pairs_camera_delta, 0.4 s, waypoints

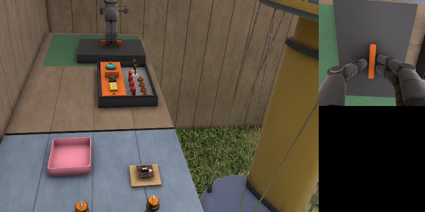R -237 -325 1525, -7 85 52, 16 52 -84, 26, tips 0 -25 177, 15 24 178, -15 23 178. Base. Camera 1412, 7 -85 -52

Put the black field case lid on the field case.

position x=+0 y=+3 z=+1 rotation rx=-0.1 ry=-0.1 rz=+0.1 grip=-7 thumb thumb_x=+0 thumb_y=+6 thumb_z=+0 index index_x=+0 index_y=-4 index_z=+0 middle middle_x=+0 middle_y=-5 middle_z=+0
